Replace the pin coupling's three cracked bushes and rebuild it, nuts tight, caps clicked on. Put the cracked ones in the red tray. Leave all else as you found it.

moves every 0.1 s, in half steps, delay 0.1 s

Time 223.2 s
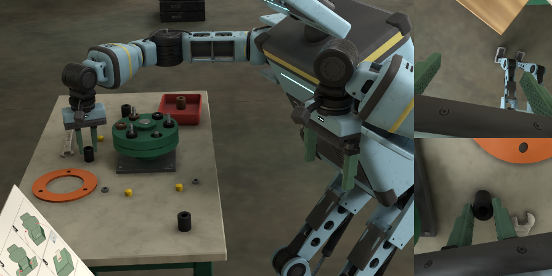C526 R411698632500600500404500470026e465641687 L551645503500600500458500591110e617626484

R500480500e500482500
R500456500
R504432498
R512422497
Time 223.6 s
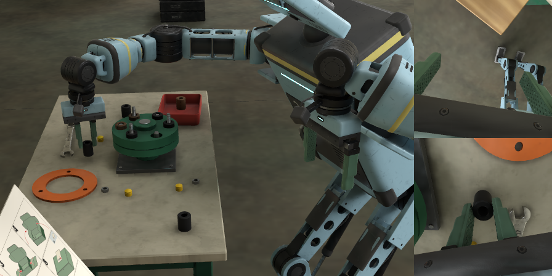C526 R411692632500600500404500471026e465638687 L551645503500600500458500591110e617626484

R525414493
R536414491
R549418486e505460516
R563428481500500500500e509462519
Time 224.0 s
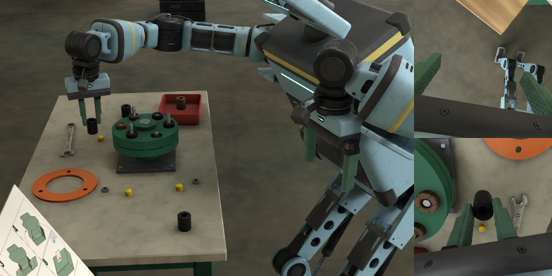C526 R417674631500600500404500471026e466631688 L551645503500600500458500591110e617626484

R577442479e507468517
R584454477
R589470476
R592484475
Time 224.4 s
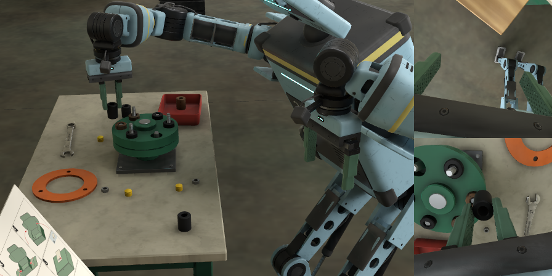C526 R434662626499600500404499470026e468624692 L551645503500600500458500591110e617626484

R593496474
R589506476
R578518477e500500497
R563524481e500500497
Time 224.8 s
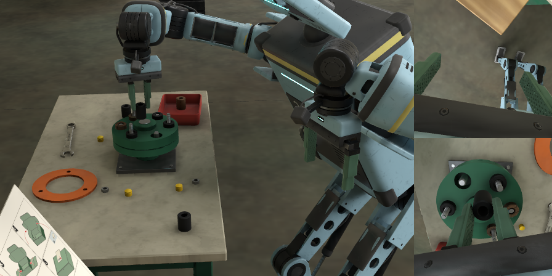C526 R453662620500600500404500470026e468623694 L551645503500600500458500591110e617626484

R538528488
R519530494
R507520497500500500500
R503508500
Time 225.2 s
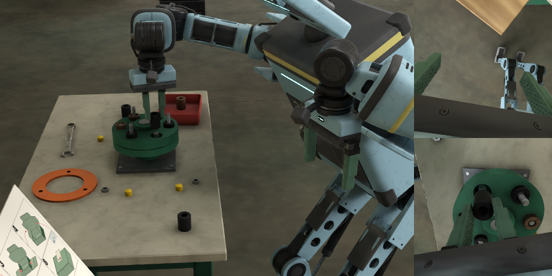C526 R460667618500600500404500470026e468624694 L551645503500600500458500591110e617626484

hold
R500500500
R500502500
R500514500
R498530499
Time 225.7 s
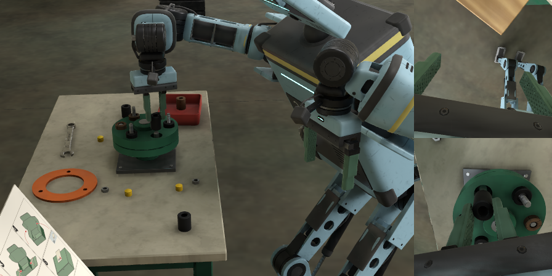C526 R461668618500600500404500470026e468625694 L551645503500600500458500591110e617626484

R498540499
R500544500
R500552500500500500505
R500540500
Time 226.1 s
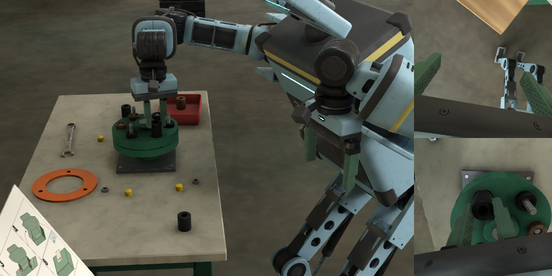C526 R461674618499600500404499471027e467628694 L551645503500600500458500591110e617626484

R500518500
hold
hold
hold
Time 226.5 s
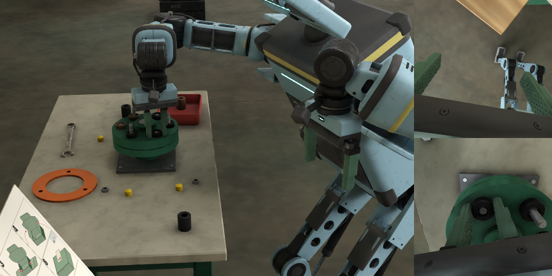C526 R461679618500600500404500471029e467631694 L551645503500600500458500591110e617626484

hold
hold
R500504500500500500511
hold
hold
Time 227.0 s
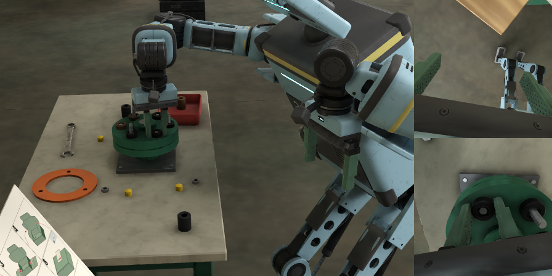C526 R461680618500600500404500470038e467631694 L551645503500600500458500591110e617626484

hold
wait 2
R500476500
R497452500500498500504e501474498
R483434507500486500500e506464505
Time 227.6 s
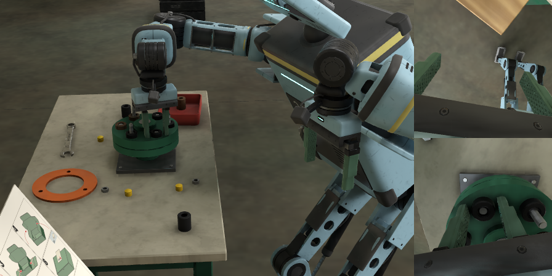C526 R460678618500600500404500471040e467630694 L551645503500600500458500591110e617626484

R464434519500472500500
R439450533500464500500
R423472541501464498500
R423490541501466498500
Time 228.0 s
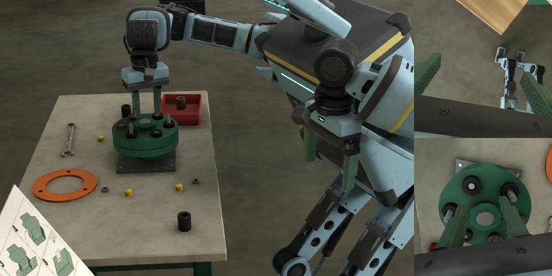C526 R453665622500600500411500454044e468625696 L551645502500600500458500591110e617626484

R434500534500470500500
R446504527499476502500
R458504521500482500500
R476502512500490500500
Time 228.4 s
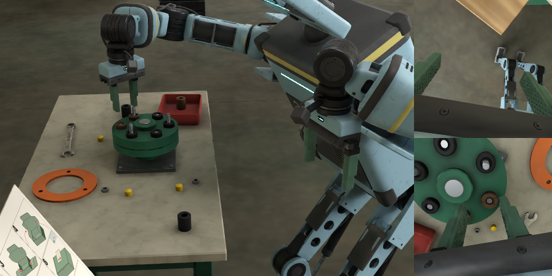C526 R439664630501600500423500436044e468627698 L551645503500600500458500591110e617626484

hold
hold
hold
R498524499
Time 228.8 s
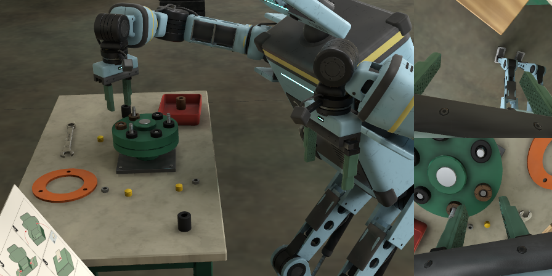C526 R436665631501600500426500433044e468627699 L551645503500600500458500591110e617626484

R497548500502500501500e498514506
R499558502
R500550500
R500540500
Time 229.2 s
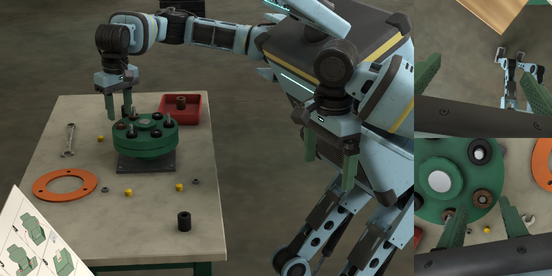C526 R435673631500600501426501433044e468630699 L551645503500600500458500591110e617626484

R500530500
R500516500
hold
hold
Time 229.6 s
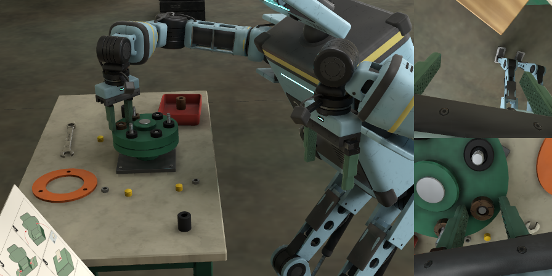C526 R435679631500600501426500433044e468633700 L551645503500600500458500591110e617626484

R500500500499500502479
hold
hold
hold
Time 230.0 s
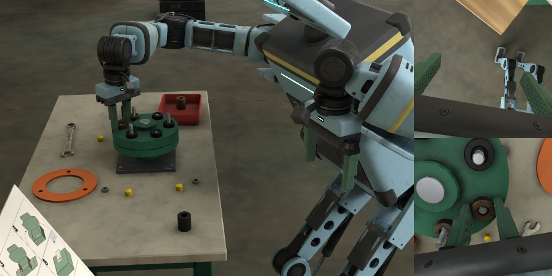C526 R435679631499600500426500433029e468633701 L551645503500600500458500591110e617626484

hold
R500500500500500500492
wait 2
R500480500
R500456500
R500436500
R502428504500502500500e505464494
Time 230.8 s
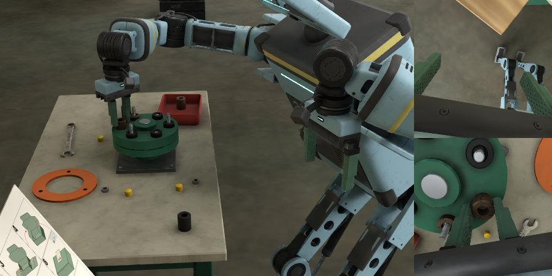C526 R435675631500600500426500433029e468631700 L551645503500600500458500591110e617626484

R513432529501506498500
R527442559500512500500
R537468581500514500500
R543490590500514500500
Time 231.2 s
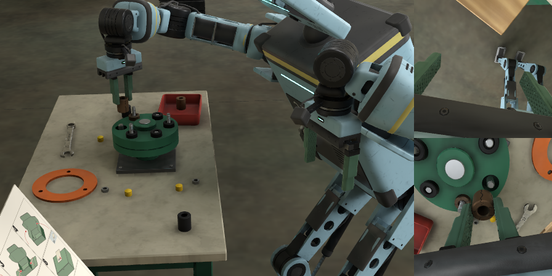C526 R438661637499600500423499436029e470625705 L551645502500600500458500591110e617626484

R545508594501514498500
R544514593501514498500e547512588
R544520593500514497500
R545522592500514497500
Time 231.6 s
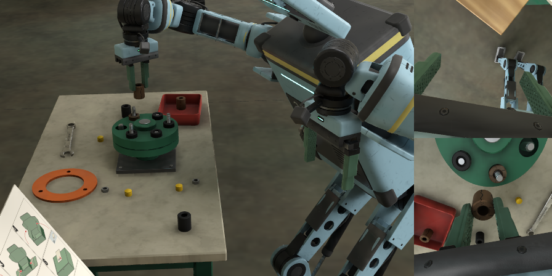C526 R448661657499600500417499444029e479628724 L551645503500600500458500591110e617626484

R545528592501514498500
R543530590500514500500
R543532590500516500500
R541532589501516498500
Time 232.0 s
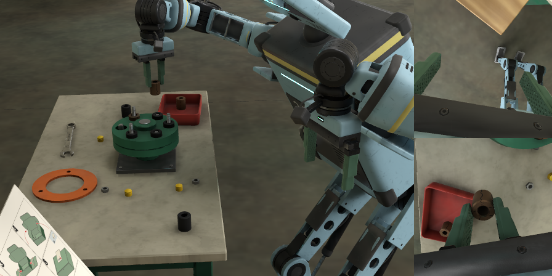C526 R457666677499600500411499454029e493634741 L551645503500600500458500591110e617626484

R541536587501514498500
R541540584501514498500
R536540576500512500500
R530538564500510500500e574520534
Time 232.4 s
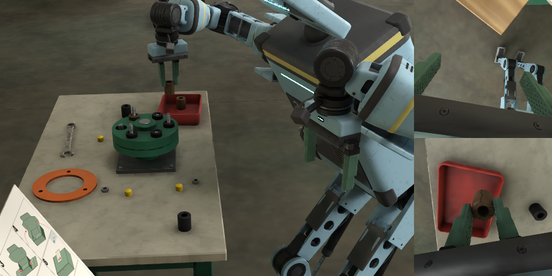C526 R467674695500600500407500464029e512639754 L551645503500600500458500591110e617626484

R522536548500508500500e555518523
R515532531500508500500e539512514
R508520516e520504507
Re506502502
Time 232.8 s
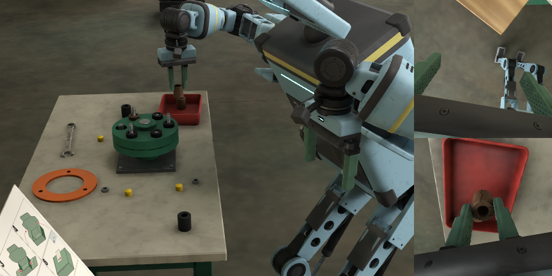C526 R472682706500600500405500470029e525643759 L551645503500600500458500591110e617626484

hold
hold
R500524500
R502548501
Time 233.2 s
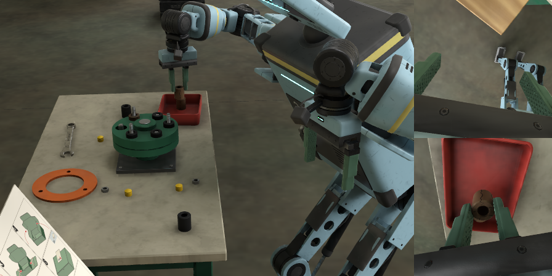C526 R472683707500600500404500471029e526643760 L551645503500600500458500591110e617626484

R502554501
R500548500
R500538500
R500526500
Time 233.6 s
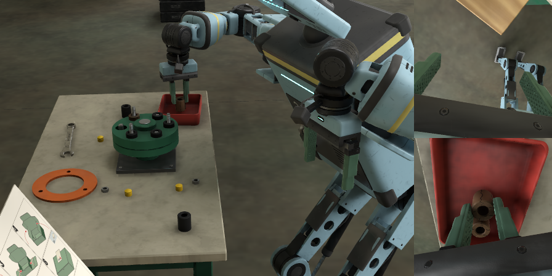C526 R472694707500600500404500471029e528643760 L551645503500600500458500591110e617626484

R500514500
hold
hold
hold
R500502500500500500511
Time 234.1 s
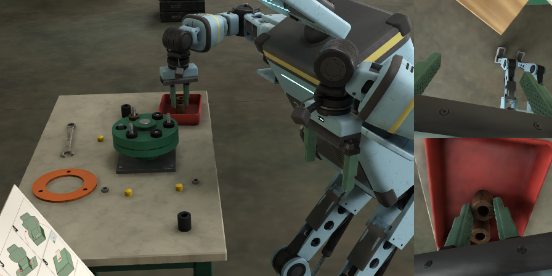C526 R472697707500600500404500471029e528642760 L551645503500600500458500591110e617626484

hold
hold
hold
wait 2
R500474500
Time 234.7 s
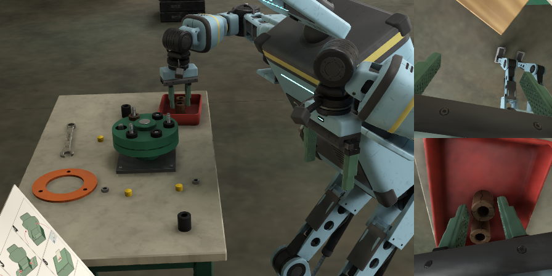C526 R472697707500600500404500471040e528642760 L551645503500600500458500591110e617626484

R494450501500498500508e490504500
R468446499500494500500e467502491
R438458497500490500500
R415476495501486498500
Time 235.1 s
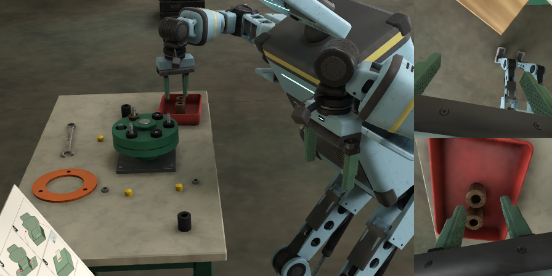C526 R468688707499600500405499468048e525643759 L551645503500600500458500591110e617626484

R402490496501486498500
R399498496500486500500
R402502496499486502500
R411506497500488503500
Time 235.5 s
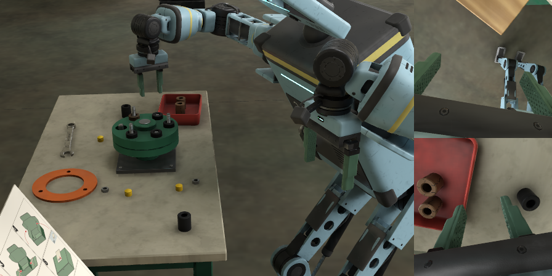C526 R447686706501600500409501458048e510640753 L551645503500600500458500591110e617626484

R421508497502488501500
R435506497502490501500
R451506499500494503500
R473504500499496502500
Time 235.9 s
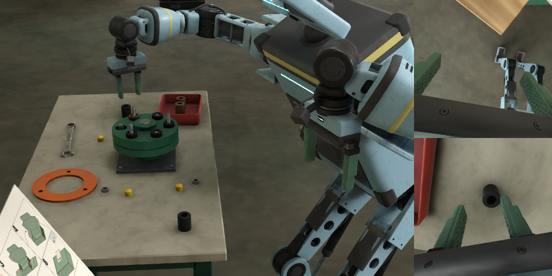C526 R432687706501600500413501451048e498639746 L551645503500600500458500591110e617626484

hold
hold
R500500500
R499504502
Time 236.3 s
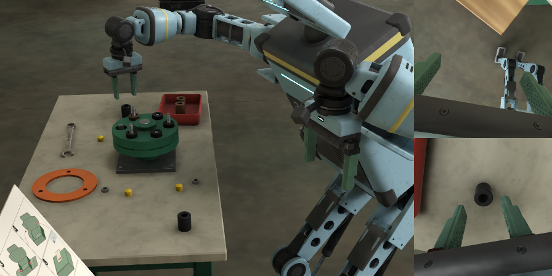C526 R429687706500600500413500450048e496639744 L551645503500600500458500591110e617626484

R499518502
R498534503
R498540503e499500502
R499538502
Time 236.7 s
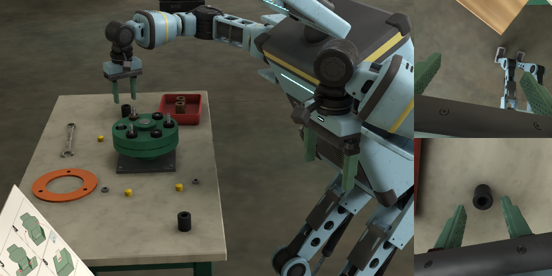C526 R429692706500600500413500450048e496639744 L551645503500600500458500591110e617626484

R500528500
R500522500
R500512500
hold
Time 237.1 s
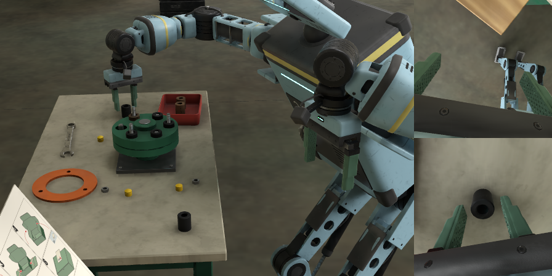C526 R429698706500600500413500450048e496640744 L551645503500600500458500591110e617626484

hold
R500500500502500501475
hold
hold
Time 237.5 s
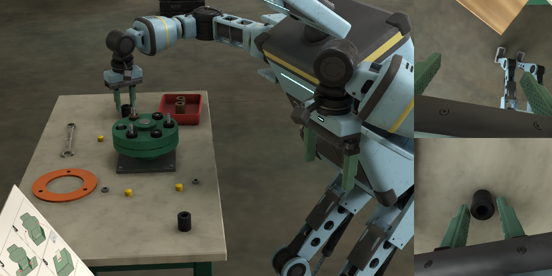C526 R429698706500600500413500450031e496640744 L551645503500600500458500591110e617626484

R500500500
hold
hold
R500476497500500500496
R501452488
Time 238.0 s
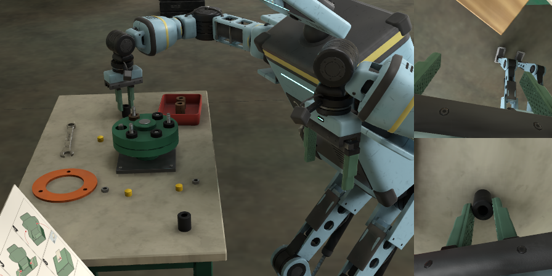C526 R429698706500600501413500450026e496640744 L551645503500600500458500591110e617626484

R504438464500496500500
R507440439501492498500
R507442419501492498500
R508446407500492500500e459478461
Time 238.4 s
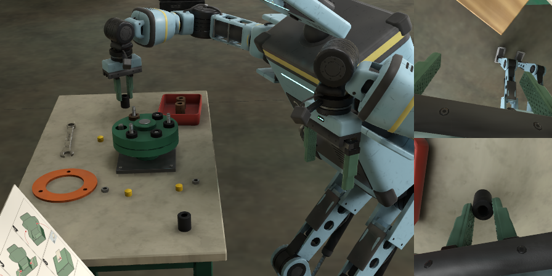C526 R430685697500600501415500447026e493638742 L551645503500600500458500591110e617626484

R510452401500492500500e459476458
R510456401498492499500e459478448
R510462398498492499500e458478442
R509462395500492500500
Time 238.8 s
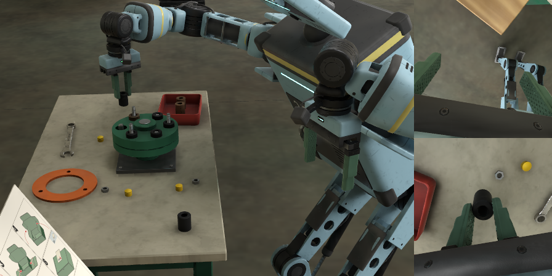C526 R432675676500600500419500442026e484633732 L551645503500600500458500591110e617626484

R512466395500492500500
R510470394500492500500
R509474395500492500500
R510478398500492500500e469478421
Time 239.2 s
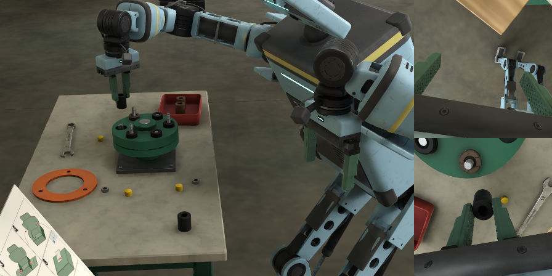C526 R434668653500600501422500437026e475629718 L551645503500600500458500591110e617626484

R509486405500492500500e477480429
R509494420499494502500e483486441
R505508445497496500500
R503518468
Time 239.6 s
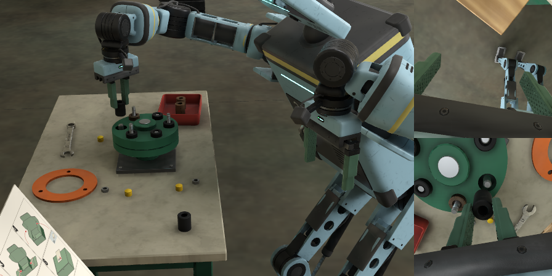C526 R435665634500600501425500433026e470625702 L551645502500600500458500591110e617626484

R501516486500498500500
hold
hold
hold
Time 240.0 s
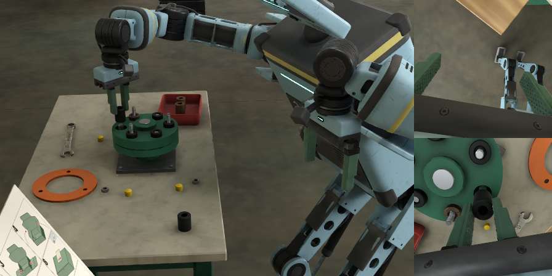C526 R436668631500600500426500433026e469626699 L551645503500600500458500591110e617626484

R499516502
R499532502
R500544503
R502544501
